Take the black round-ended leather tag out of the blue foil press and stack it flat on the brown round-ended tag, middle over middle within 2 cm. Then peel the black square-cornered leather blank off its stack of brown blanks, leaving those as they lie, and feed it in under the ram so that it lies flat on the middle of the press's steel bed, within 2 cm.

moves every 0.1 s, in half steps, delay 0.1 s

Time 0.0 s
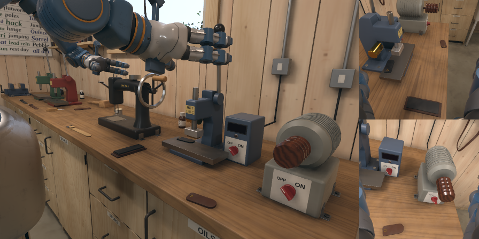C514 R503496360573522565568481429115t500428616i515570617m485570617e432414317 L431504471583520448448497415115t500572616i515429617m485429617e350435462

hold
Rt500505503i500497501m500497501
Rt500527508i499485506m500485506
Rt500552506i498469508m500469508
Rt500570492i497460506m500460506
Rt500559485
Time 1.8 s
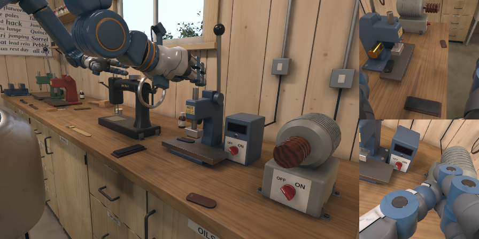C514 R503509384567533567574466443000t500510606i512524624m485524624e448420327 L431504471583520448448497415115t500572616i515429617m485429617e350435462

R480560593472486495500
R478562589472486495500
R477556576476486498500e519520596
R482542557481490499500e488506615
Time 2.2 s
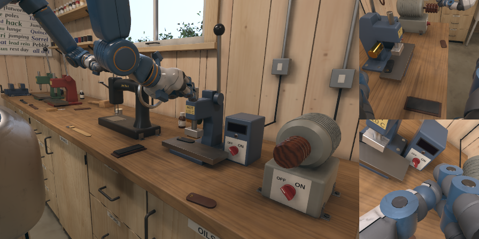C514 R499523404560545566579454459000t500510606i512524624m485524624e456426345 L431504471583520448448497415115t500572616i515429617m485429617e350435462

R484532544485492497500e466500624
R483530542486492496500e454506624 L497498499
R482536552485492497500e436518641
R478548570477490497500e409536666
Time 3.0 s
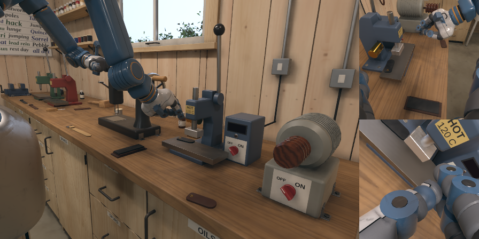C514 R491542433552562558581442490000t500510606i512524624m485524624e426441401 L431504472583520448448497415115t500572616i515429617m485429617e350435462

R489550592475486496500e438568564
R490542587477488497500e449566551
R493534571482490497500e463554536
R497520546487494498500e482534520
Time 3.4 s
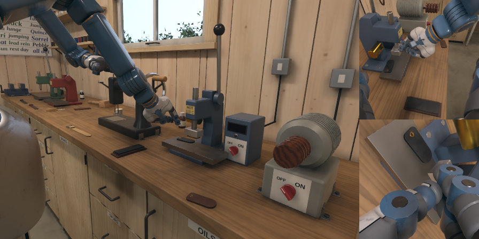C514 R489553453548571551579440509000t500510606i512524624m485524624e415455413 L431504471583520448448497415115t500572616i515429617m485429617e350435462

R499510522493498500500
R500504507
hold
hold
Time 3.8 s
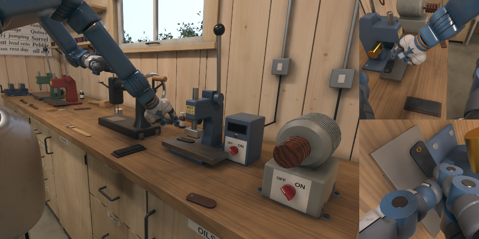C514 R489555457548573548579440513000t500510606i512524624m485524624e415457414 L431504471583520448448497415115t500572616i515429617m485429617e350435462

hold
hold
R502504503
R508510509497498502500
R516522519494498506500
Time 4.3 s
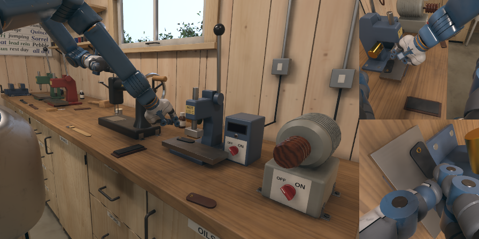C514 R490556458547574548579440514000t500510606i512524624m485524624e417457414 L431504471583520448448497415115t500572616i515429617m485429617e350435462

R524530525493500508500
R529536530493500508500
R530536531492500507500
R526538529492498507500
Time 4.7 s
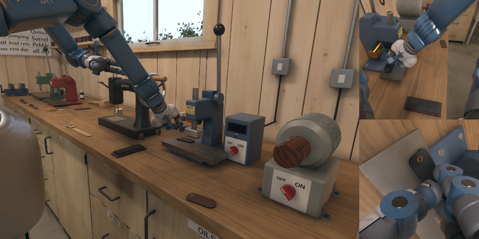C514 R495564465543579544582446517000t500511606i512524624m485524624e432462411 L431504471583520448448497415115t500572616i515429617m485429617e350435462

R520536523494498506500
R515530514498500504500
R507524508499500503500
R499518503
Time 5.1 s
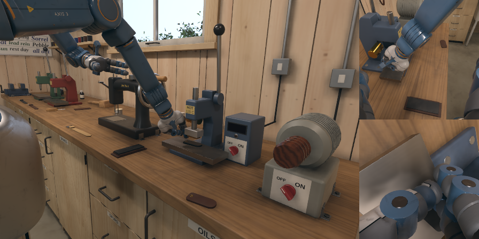C514 R499571468540582541584449519000t500511606i512524624m485524624e443468407 L431504471583520448448497415115t500572616i515429617m485429617e350435462

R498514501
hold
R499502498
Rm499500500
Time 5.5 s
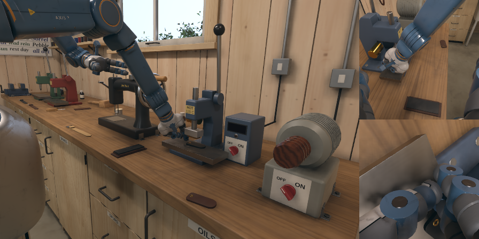C514 R499572469540582542584449519000t500511606i512524624m485524624e443470408 L431504471583520448448497415115t500572616i515429617m485429617e350435462

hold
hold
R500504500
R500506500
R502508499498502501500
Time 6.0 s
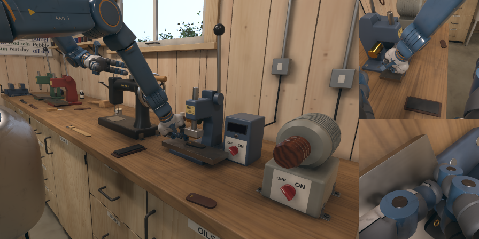C514 R499573469540582542584449519000t500511606i512524624m485525625e443470408 L431504471583520448448497415115t500572616i515429617m485429617e350435462

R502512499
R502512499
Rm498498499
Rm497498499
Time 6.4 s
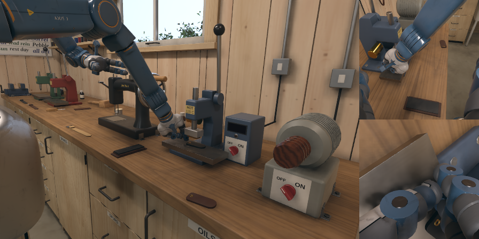C514 R499573469541582541584449519000t500511606i512524624m486526625e442471408 L431504471583520448448498415115t500572616i515429617m485429617e350435462

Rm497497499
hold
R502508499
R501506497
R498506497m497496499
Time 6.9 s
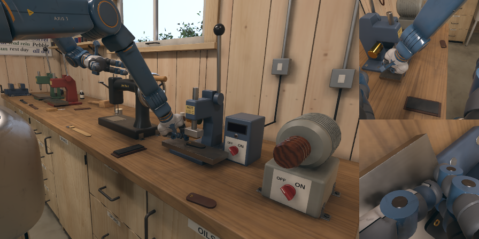C514 R499573469541582541584449519000t500511606i512524624m485526624e442471408 L431504471583520448448497415115t500572616i515429617m485429617e350435462

R495506491
R486506485m496496499
R480506477m496493499
R477504476m496492498
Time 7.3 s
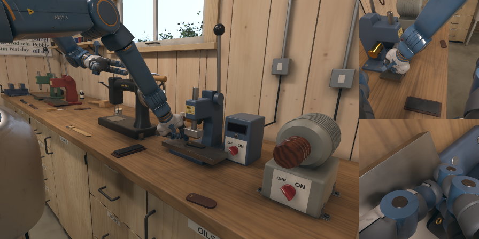C514 R497573467540582541584449519000t500511606i512524624m485528625e438469410 L431504471583520448448497415115t500572616i515429617m485429617e350435462

R481502479m496491498
R488494488m496491498
R495488499m497492498
R500484516502504503500m498493498
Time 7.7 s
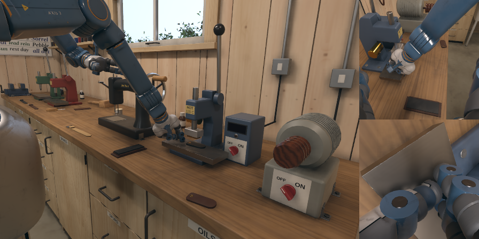C514 R494572464540582541584449519000t500511606i512524624m482523624e434467411 L431504471583520448448497415115t500572616i515429617m485429617e350435462

R504486535505508504500m501497499
R504492546505510504500m502503501
R503498549505510504500m503504501
R502508536505508504500m502504501
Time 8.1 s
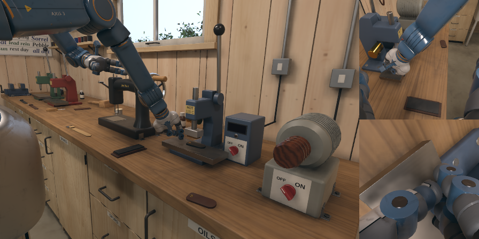C514 R495570472540582541586451513000t500511606i512524624m482520623e441469409 L431504471583520448448497415115t500572616i515429617m485429617e350435462

R500518516
R492518498
R486514487
R479512480
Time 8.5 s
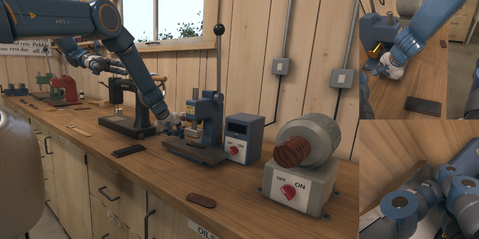C514 R494572475540582541587452510000t500511606i512524624m486527625e440472410 L431504471583520448448497415115t500572616i515429617m485429617e350435462

R473508474m498497500
R473506469m497492499
R476504467m496491499e468486509
R480504465m496489498e472488507
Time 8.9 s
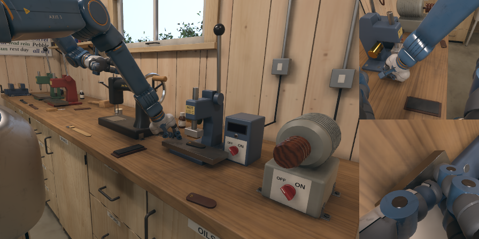C514 R489573470540582541587452510000t500511606i512524624m488531625e430469414 L431504471583520448448497415115t500572616i515429617m485429617e350435462

R484504465m495489498
R488504463
R489506460m494490497
R493506460
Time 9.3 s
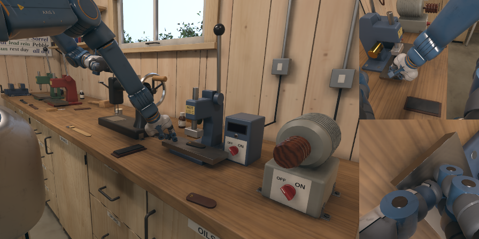C514 R486573463541581542587452510000t500511606i512524624m488527625e424467415 L431504471583520448448497415115t500572616i515429617m485429617e350435462

R496506458m493491497
R501508458m493490497
R503508461m492491498
R503506473
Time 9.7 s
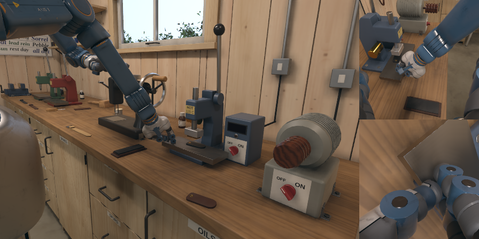C514 R486573456541581542587451510000t500511606i512524624m489526624e421466416 L431504471583520448448497415115t500572616i515429617m485429617e350435462

R502502483
R499492491499504503500m491490497
R497480495500506504500m490490497
R501474490506510506500
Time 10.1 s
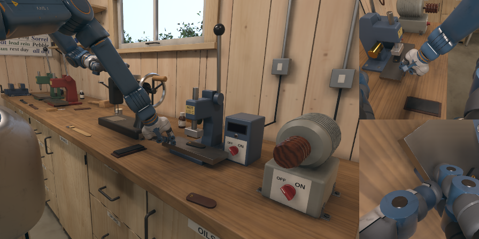C514 R486572453541582541587452509000t500511606i512524624m482521623e421464415 L431504471583520448448497415115t500572616i515429617m485429617e350435462

R510474481511516507500m501502501
R513480471516524512500m505506502
R517486465517528513500
R518488464519530512500
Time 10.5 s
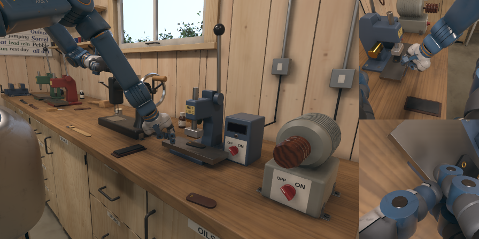C514 R488567448541581543591458492000t500511606i512524624m482520624e424459412 L431504471583520448448497415115t500572616i515429617m485429617e350435462

R517490465519530512500e512492493
R514490469518526511500e510492494
R512492472515522510500m501501500e514492492
R510494481510516506500
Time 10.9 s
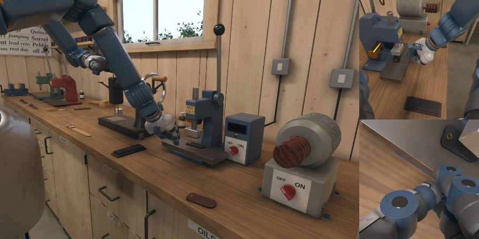C514 R491565441543578545590469468000t500511606i512524624m484523624e427457411 L431504471583520448448497415115t500572616i515429617m485429617e350435462

R505496488505508504500
hold
R501500497500502500500
hold
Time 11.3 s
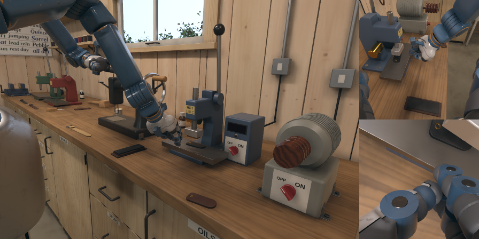C514 R492564439543578545588473462000t500511606i512524624m484523624e428456410 L431504471583520448448497415115t500572616i515429617m485429617e350435462

hold
R503498498499492494500
R510498494497482488500
R519500489493468476500
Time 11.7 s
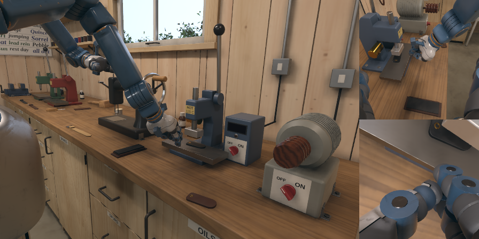C514 R493564439544577546589469465000t500511606i512524624m484523624e427458411 L431504471583520448448497415115t500572616i515429617m485429617e350435462

R528502484490456467500
R534502483489448460500
R537502481488444459500e501562518
R536502479487444457500e512566512
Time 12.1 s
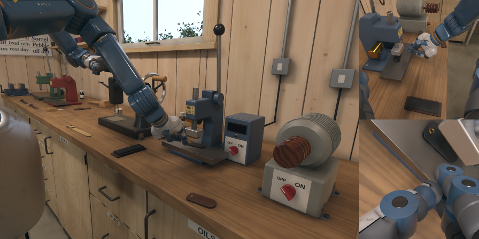C514 R499565435546570556584446499000t500511606i512524624m484523624e425470416 L431504471583520448448497415115t500572616i515429617m485429617e350435462

R536502479488444456500
R537502481488444456500
R537500481487444457500
R537502481488444459500
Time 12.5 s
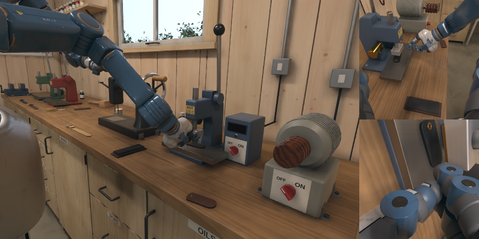C514 R508565431541561568554424536000t500511606i512524624m484523624e430485416 L431504471583520448448497415115t500572616i515429617m485429617e350435462

R537502483488442459500e557540478
R537502488488444456500e565522469 Le499504498
R541500495488444456500e558522469
R541502504487444457500e547538470
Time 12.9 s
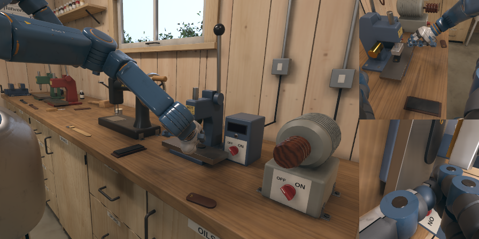C514 R516566428528557577508419558000t500511606i512524624m484523624e442493411 L431504471583520448448497415115t500572616i515429617m485429617e350435462

R542504513487444457500
R543508522488444459500
R543502530489446458500
R538504529490452462500
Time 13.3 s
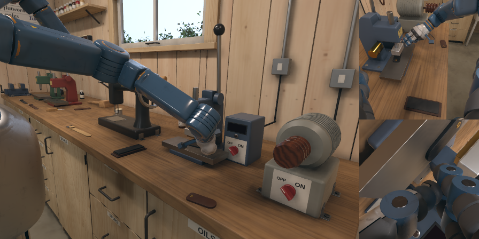C514 R526567432513559580457430558000t500511606i512524624m484523624e452502403 L431504471583520448448497415115t500572616i515429617m485429617e350435462

R531502526491460468500
R523500519494472478500
R513500511497484488500
R505500504499492494500
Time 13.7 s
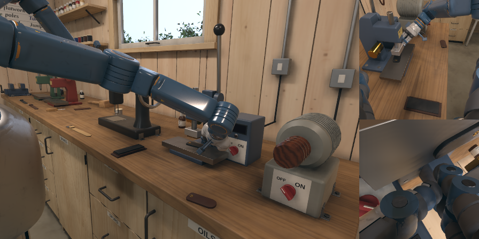C514 R532567437503562579430445546000t500511606i512524624m484523624e458505397 L431504471583520448448497415115t500572616i515429617m485429617e350435462

hold
hold
hold
hold
R499500505
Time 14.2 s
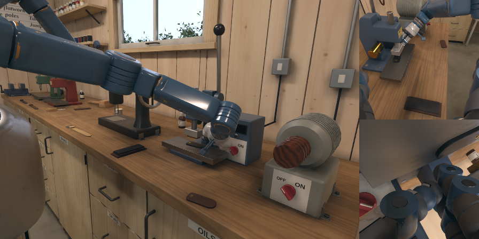C514 R532567437503562578428447545000t500511606i512524624m484523624e459506396 L431504471583520448448497415115t500572616i515429617m485429617e350435462

R497502511e491508505
R495506519500502500500
R493510525
R495512524
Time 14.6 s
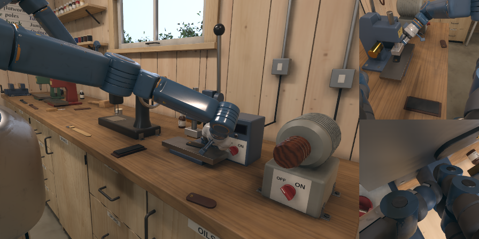C514 R531569441503562578429447545000t500511606i512524624m484523624e457507397 L431504471583520448448497415115t500572616i515429617m485429617e350435462

R496516516
R500512507
R503508498
R509504488e512492488
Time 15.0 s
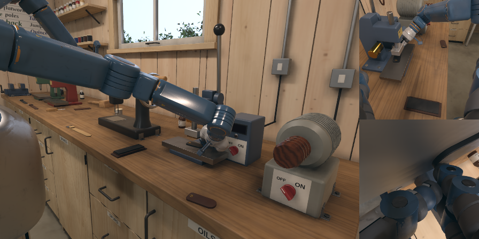C514 R531571444503562579429446545000t500511606i512525624m484523624e458509396 L431504471583520448448497415115t500572616i515429617m485429617e350435462

R513502479e521490485
R520500475e517498481
R519500473i501497499e517504481
R519500473i502496499
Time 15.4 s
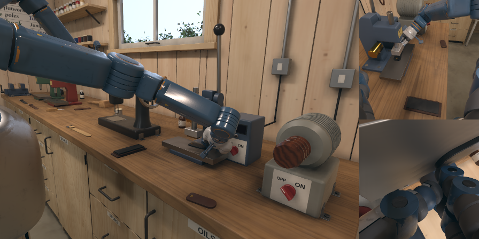C514 R534572439503562579429446545000t500511606i511526625m484523624e462508393 L431504471583520448448497415115t500572616i515429617m485429617e350435462

R519500473i502495499
R519500473
R519500473500500500500i502495499
R520500475
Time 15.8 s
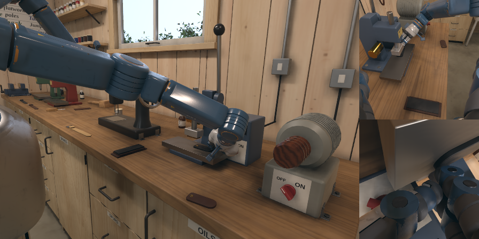C514 R538572434503562579429446545000t500511606i511525624m484523624e466508388 L431504471583520448448497415115t500572616i515429617m485429617e350435462

R516500477i503495499
R512494484
R504488495
R495484512i502495499
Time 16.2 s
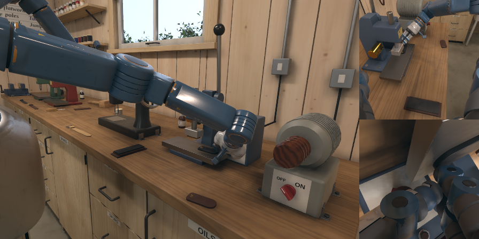C514 R541571429503562579429446545000t500511606i513524624m484523624e468508385 L431504471583520448448497415115t500572616i515429617m485429617e350435462

R487482529497502499500i500499500
R478488543496504500500i499501500
R474496550496506500500e467496542
R473502553496506500500i499501500
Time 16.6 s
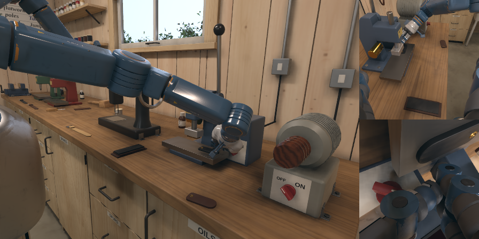C514 R538568436505563577430447548000t500511606i513523624m484523624e463505392 L431504471583520448448497415115t500572616i515429617m485429617e350435462

R476506546496504500500
R483512531497502499500i499500500
R489518513497502499500
R488514495
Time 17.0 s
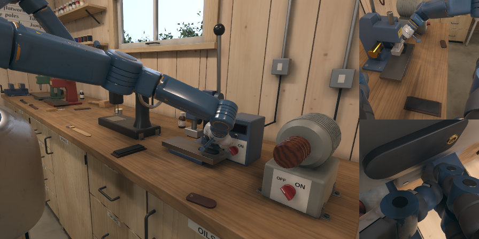C514 R534570445507566575431449551000t500511606i513524624m484523624e458506397 L431504471583520448448497415115t500572616i515429617m485429617e350435462

R482508481
R476502475
R473498474
R477498472e481498518
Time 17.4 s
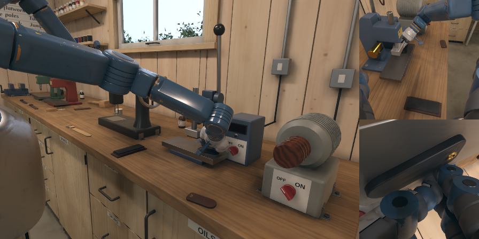C514 R530572441507566575431449552000t500511606i513524624m484523624e454504401 L431504471583520448448497415115t500572616i515429617m485429617e350435462

R480500470
R484500468
R487498466
R491500464
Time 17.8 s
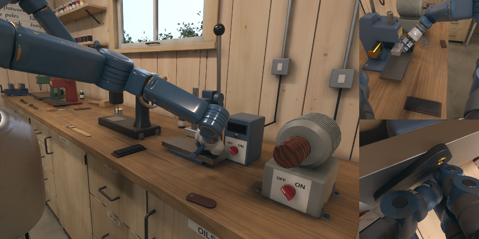C514 R526572434508566575432449552000t500511606i513524624m484523624e452504403 L431504471583520448448497415115t500572616i515429617m485429617e350435462

R493500465
R498500464
R500500465
R502498468
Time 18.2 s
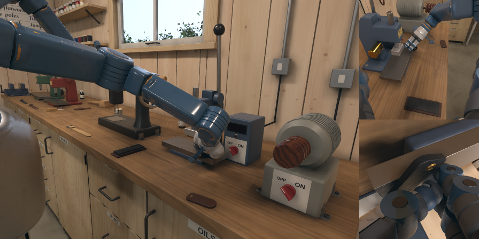C514 R525572427507566575431449552000t500511606i513524624m484523624e453504402 L431504471583520448448497415115t500572616i515429617m485429617e350435462

R503496477e506506494
R499490491
R494484501501502502500
R492476502502510508500
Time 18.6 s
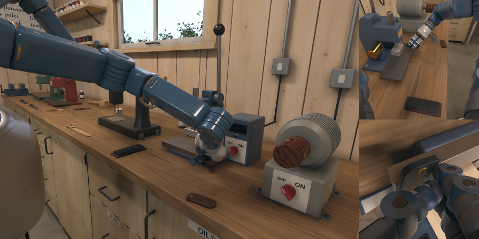C514 R525571423507566575432449552000t500511606i513524624m484523624e453503402 L431504471583520448448497415115t500572616i515429617m485429617e350435462

R492472498503520517500
R492478493506532526500
R491488489508544537500
R490492487508548542500e492472509
